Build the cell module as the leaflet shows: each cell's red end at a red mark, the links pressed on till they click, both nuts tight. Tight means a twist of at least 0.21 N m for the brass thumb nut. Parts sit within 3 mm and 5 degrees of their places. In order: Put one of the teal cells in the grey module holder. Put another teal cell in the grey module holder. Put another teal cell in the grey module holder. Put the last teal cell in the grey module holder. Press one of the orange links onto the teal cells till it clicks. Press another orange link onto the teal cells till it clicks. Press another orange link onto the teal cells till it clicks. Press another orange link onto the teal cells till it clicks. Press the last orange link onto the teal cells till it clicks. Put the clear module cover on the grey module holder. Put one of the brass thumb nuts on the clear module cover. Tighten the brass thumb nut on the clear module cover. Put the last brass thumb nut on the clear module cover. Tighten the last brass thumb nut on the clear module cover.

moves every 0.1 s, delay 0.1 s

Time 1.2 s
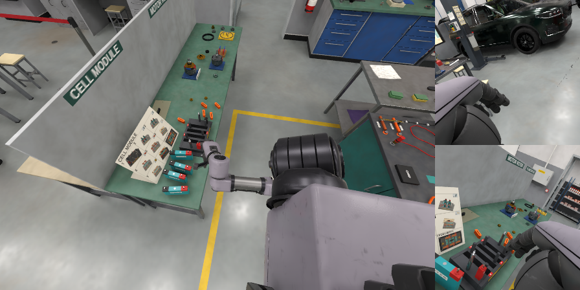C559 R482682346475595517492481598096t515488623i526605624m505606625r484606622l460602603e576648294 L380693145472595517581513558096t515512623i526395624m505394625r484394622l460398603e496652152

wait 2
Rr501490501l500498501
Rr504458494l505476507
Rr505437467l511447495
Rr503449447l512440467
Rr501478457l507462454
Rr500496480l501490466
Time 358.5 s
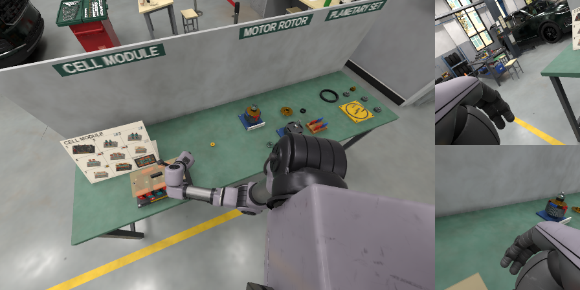C559 R450702347466591525551496586040t515519624i523574625m505574625r489540565l473537560e529656285 L468684170473594519595529491042t515482624i523425625m505425625r487424622l466424609e581623148

R508497511508484495500
R509497510508484495500
R510497512508483494500
R511498513507483494500
R511498514507484494500
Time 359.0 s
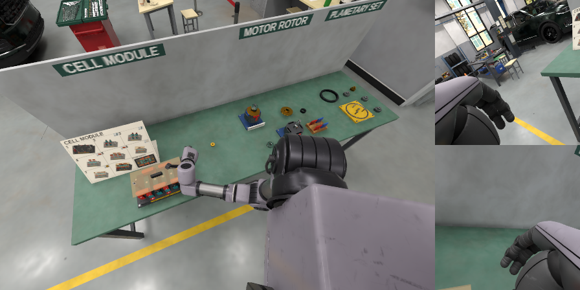C559 R454700353468591527522479595040t515519624i523574625m505574625r489540565l473537560e541657289 L468684170473594519595529491042t515482624i523425625m505425625r487424622l466424609e581623148

R512497514507484494500
R513497516507484494500
R514497518507484493500
R514497518506484492500
R514496519504484490500
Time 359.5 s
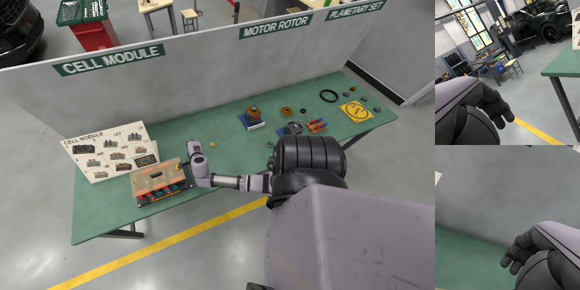C559 R461699361471591530490466594040t515519624i523574625m505574625r489540565l473537560e555654299 L468684170473594519595529491042t515482624i523425625m505425625r487424622l466424609e581623148

R515496520501485489500
R516496523499485489500
R517496524497485489500m500501500
R518496526496485488500
R519496527495485489500
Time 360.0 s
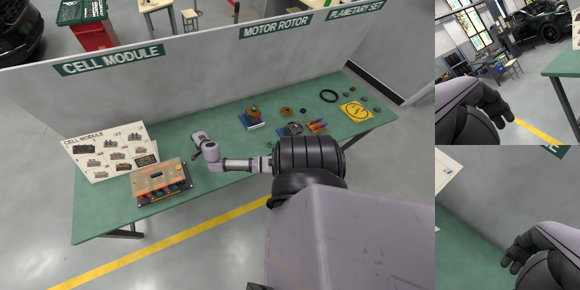C559 R470697372481595524458470586040t515519624i523574625m505574625r489540566l473537560e567644318 L468684170473594519595529491042t515482624i523425625m505425625r487424622l466424609e581623148

R522496529494485490500
R524496532493485490500
R525500535492486491500
R527507537492486492500
R525521533492488494500
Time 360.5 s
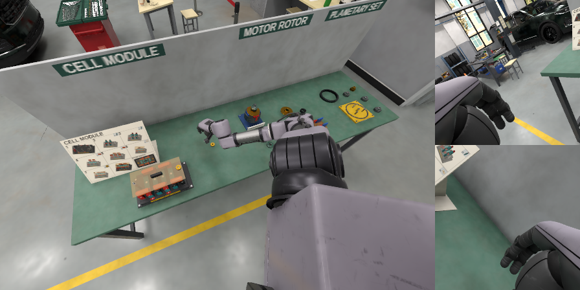C559 R482696387494599509432489572040t515519624i523574625m505575625r489540566l473537560e574619344 L468684170473594519595529491042t515482624i523425625m505425625r487424622l466424609e581623147

R520536526494491497500
R511548514496496499500
R505552505499499499500
R500553500
R499548499
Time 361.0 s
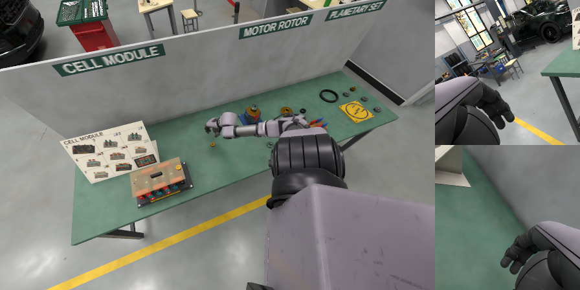C559 R491715399500600499422500563040t515519624i523574625m505575625r489540566l473537560e567627342 L468684170473594519595529491042t515482624i523425625m505425625r487424622l466424609e581623148

R499538498
R499527499
R500515499
R500504500500500500500
hold
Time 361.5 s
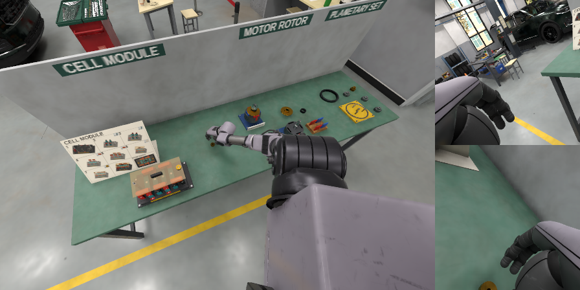C559 R490733398500600500422500563040t515519624i523574625m505575625r489540566l473537560e554639333 L468684169473594519595529491042t515482624i523425625m505425625r487424622l466424609e581623148

hold
R500510500
R500520501500499500500
R499521500
R499516500501500499500t500502500i500499500m500498500
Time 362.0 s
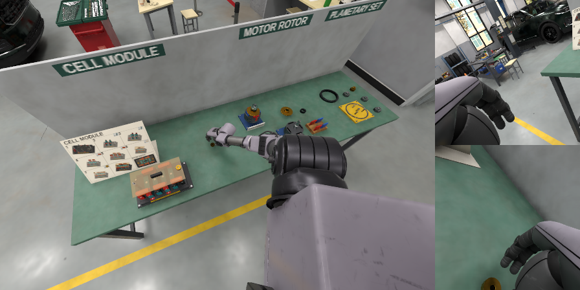C559 R491737399500600499422500562040t515519624i523574625m505575625r489540566l473537560e550640332 L468684170473594519595529491042t515482624i523425625m505425625r487424622l466424609e581623148

R500515500t500506500i500495500m500495500
R499514500t500509500i499492500m500491500
R499508501t500510500i499490500m500490500
R500503500500500500500t500504500i500495500m500495500
Rt501500500i500499500m500499500
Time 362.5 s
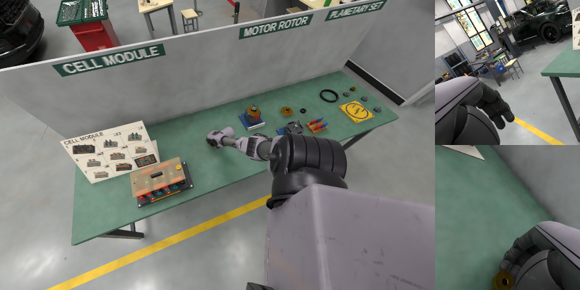C559 R490744399500600500422500562025t515527625i522567625m505567625r489540566l473537560e540642332 L468684170473594519595529491042t515482624i523425625m505425625r487424622l466424609e581623148

Rt501511496i500495498m500495497r500500499l500500499
Rt502523492i499489496m500490495r500500497l500500497
Rt503530488i499485495m500486494
Rm500487495r500500497l500500497
R500499501i499484495r500500497l500500498
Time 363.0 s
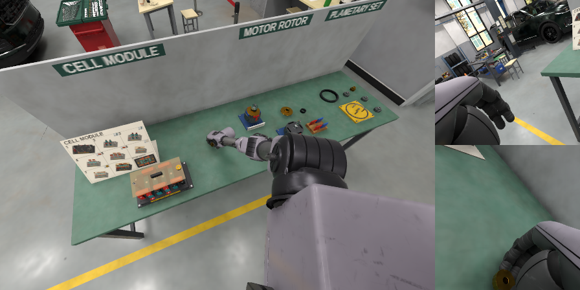C559 R490744399500600500422500562021t514530624i522566625m505564624r489540563l473537557e539642332 L468684170473594519595529491042t515482624i523425625m505425625r487424622l466424609e581623148

R500497500l500500498
R500494500r500500497l500500498
R500489500
R500483501r500501497l500501498
R500482501
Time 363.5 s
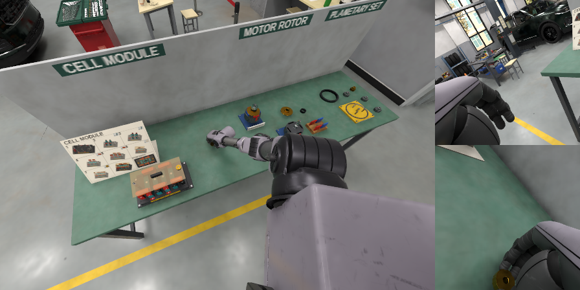C559 R490742399500600500422500562020t514530623i522566625m505565625r489540559l473537554e543642331 L468684169473594519595529491042t515482624i523425625m505425625r487424622l466424609e581623148

R500484500
R500490499t504527490r500501499l500501499
hold
hold
Rt504526490i499485495r500502499l500501499
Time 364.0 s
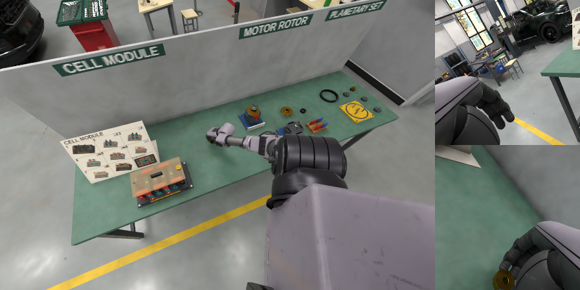C559 R490735399500600500422500562020t514530624i522566625m505564625r488542556l473539552e551640332 L468684170473594519595529491042t515482624i523425625m505425625r487424622l466424609e581623148

B501501500
B507504500
B517510500
B528517500
B539524500
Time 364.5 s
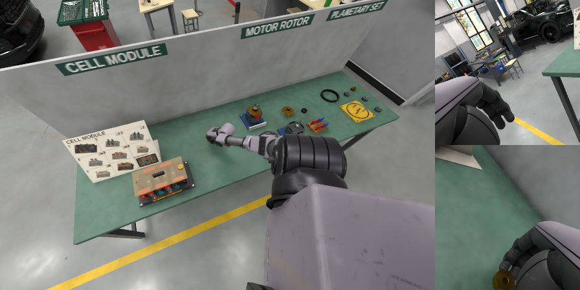C559 R491735399500600500422500562020t514530624i522566625m505564625r488543555l472540551e553640333 L469684170473594519595529491042t515482624i523425625m505425625r487424622l466424609e582623148

B548529501
Rt504525491m500489496 B552531501
B554532501
B553531500
B549529500
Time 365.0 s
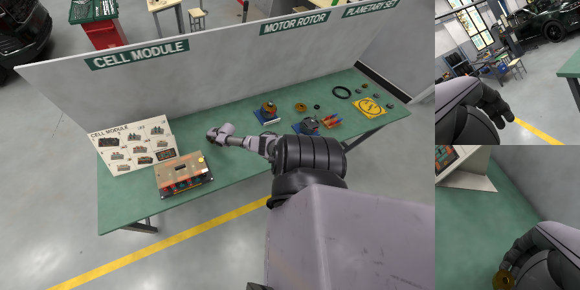C559 R490735399500600500422500562020t515530624i522566625m505564625r488543555l472540551e554640334 L468684170473594519595529491042t515482624i523425625m505425625r487424622l466424609e584623149

Rm500489495 B542526500
Ri499486496 B532520501
Rt503524491 B522513501
Rt503525491 B510505500
hold
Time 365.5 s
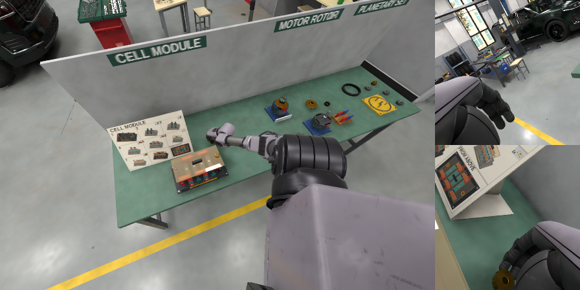C559 R490735398500600500422500562020t515530624i522566625m505564625r488543555l472540551e552640333 L468684169473594519595529491042t515482624i523425625m505425625r487424622l466424609e582623148

hold
hold
hold
hold
hold
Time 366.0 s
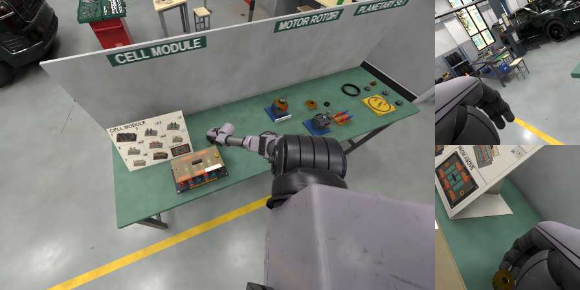C559 R490735399500600500422500562020t515530624i522566625m505564625r488543555l472540551e551640332 L468684170473594519595529491042t515482624i523425625m505425625r487424622l466424609e581623148

R500489500
R500476500
R500463500
R497456496500498500500
R489454487500495500500
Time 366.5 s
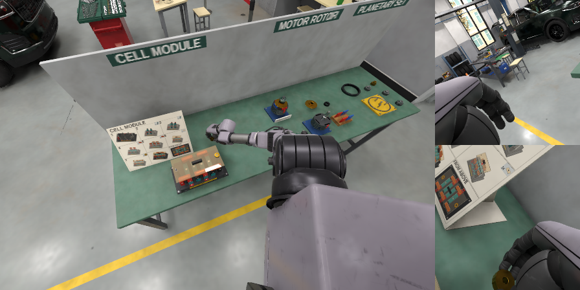C559 R490724398501600501422500562020t515530624i522566625m505564625r488543555l472540551e559636335 L468684169473594519595529491042t515482624i523425625m505425625r487424622l466424609e581623148

R482458477499492500500
R474466468499488501500
R470476463499486500500
R468485460499485500500
R465490458499484500500
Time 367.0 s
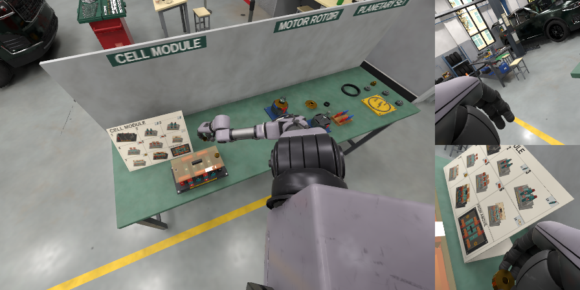C559 R479706384501600501411500546020t515530624i522566625m505564625r488543555l472540551e569625342 L468684170473594519595529491042t515482624i523425625m505425625r487424622l466424609e581623148

R466493458499484500500
R465493458499485501500
R466493458500485501500
R465493457500484500500
R466494457499484500500
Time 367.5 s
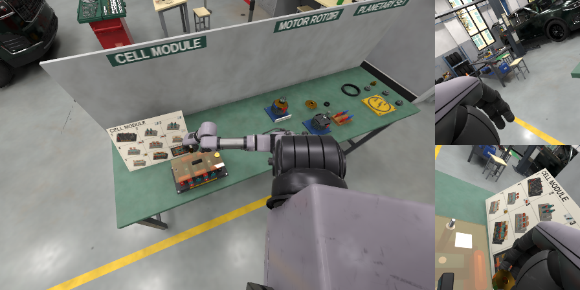C559 R460702361500600501402500519020t515530624i522566625m505564625r488543555l472540551e561636334 L468684170473594519595529491042t515482624i523425625m505425625r487424622l466424609e581623148

R466496459499485500500
R468500461500485500500
R471503465500487500500
R480508475499491500500
R488511485499494500500
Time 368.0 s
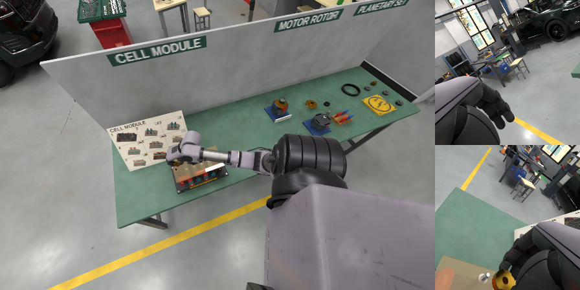C559 R444702341500600500400500493020t515530624i522566625m505564625r488543555l472540551e546649319 L468684169473594519595529491042t515482624i523425625m505425625r487424622l466424609e581623148

R495509494
R498504498
hold
hold
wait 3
R501499501
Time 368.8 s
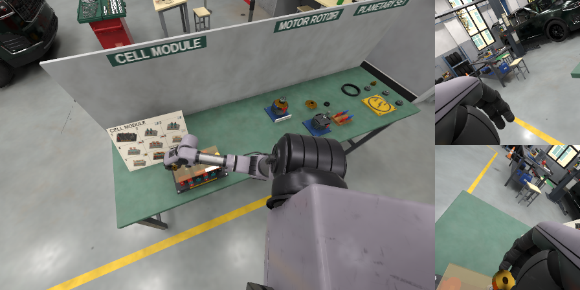C559 R442705338500600500401500490020t515530624i522566625m505564625r488543555l472540551e541651315 L468684170473594519595529491042t515482624i523425625m505425625r487424622l466424609e581623148

hold
hold
Rt503524491i499485495m500490496
hold
R500502499
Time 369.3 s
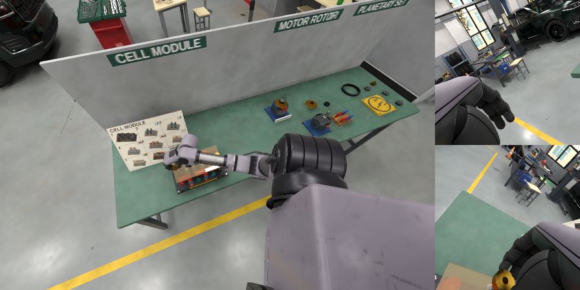C559 R442705339500600500401500490020t515530624i522566625m505564625r488543555l472540551e541650315 L468684170473594519595529491042t515482624i523425625m505425625r487424622l466424609e581623148

R500505499501500500500
R500506498
R500506499
R500506500
R500506500
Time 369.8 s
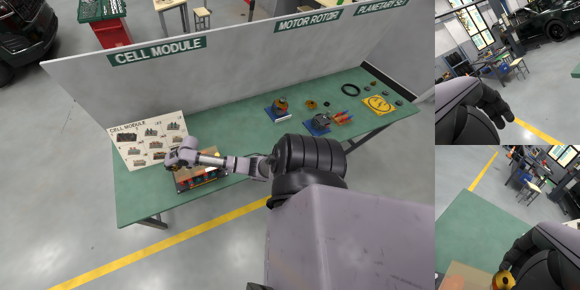C559 R442707338500600501401500490020t515530624i522566625m505564625r488543555l472540551e541651314 L468684170473594519595529491042t515482624i523425625m505425625r487424622l466424609e581623148

R500506499
R500506499
R500505499
hold
Rt504526491i499485495m500489496
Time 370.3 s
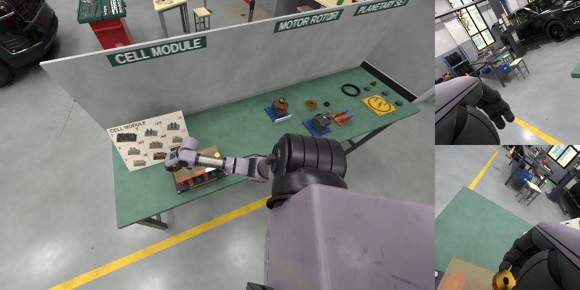C559 R442710338500600501401500490020t514530624i522566625m505564625r488543555l472540551e540651313 L468684170473594519595529491042t515482624i523425625m505425625r487424622l466424609e581623148

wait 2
R501502499500523499500t504524492i499486496m500490497
R501502498500546500500t504522493i499487496m500491497
R501502498500556500500t503520493i499488496m500493497
R501502498500557500500t504518494i499489496m500493497
R500502498501558500500t504517495i499489497
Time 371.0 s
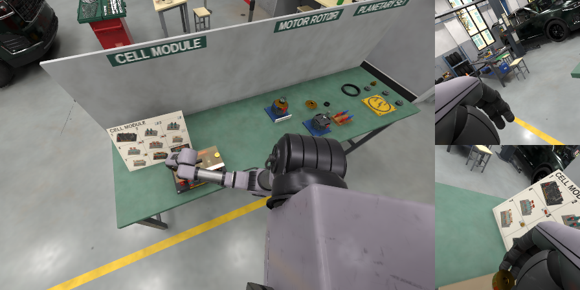C559 R442710338500600500413500550021t514530624i522566625m505564625r488543555l472540551e540655300 L468684170473594519595529491042t515482624i523425625m505425625r487424622l466424609e581623148

R500502498501558500500
R500502498501558500500t503519494i499487496m500492497
R499502499501558499500t503520493
R499502499500558499500
R500502499500558499500m500492497
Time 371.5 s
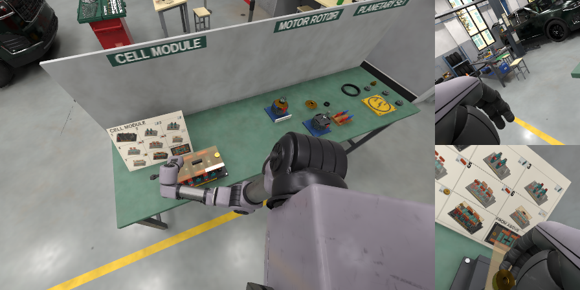C559 R441710338500600500499500600021t514530624i522566625m505564625r488543555l472540551e522655286 L468684170473594519595529491042t515482624i523425625m505425625r487424622l466424609e581623148

R500502499501557499500t504522493i499487496m500491497
R500502499500557499500t503517495i499490497m500493498
R500502500500558500500t501506498i500496499m500498499
R500501500500551499500t500499500i500501500m500501500
R501501500500512499500
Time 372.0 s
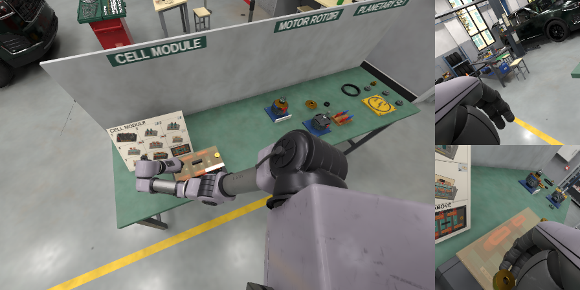C559 R441710338499600501585500553022t513529624i522566625m505565625r488543555l472540551e494644291 L468684170473594519595529491042t515482624i523425625m505425625r487424622l466424609e581623148

R501501500499470499500t501499500i500501500
R502502499499448499500m500500499
R501500499500443500500t500497500i500502500m500503500
R501500500501443501500t500492500i501507500m500508500r500499503l500499502
R501500500501443500500t500492500i501508500m500508500r500499505l500499504
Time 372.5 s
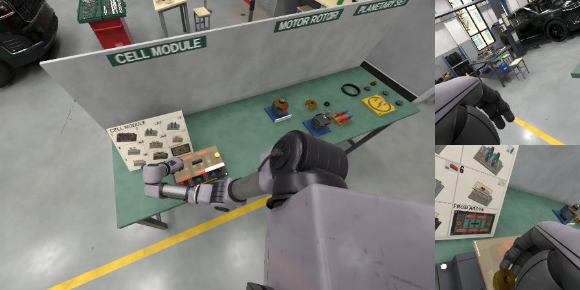C559 R441710338500600500539500592028t514526624i522569625m505568625r488543556l472540551e505650287 L468684170473594519595529491042t515482624i523425625m505425625r487424622l466424609e581623148

R501500501500443500500t501495500i500505500m500505500r500499505l500499504
R501499501500442501500i500500501r500499505l500499505
R501499501500442501500m500499501r500499505l500499504
R501499500500442501500r500498504l500499503
R500499501500442501500i500499500r500499503l500500502
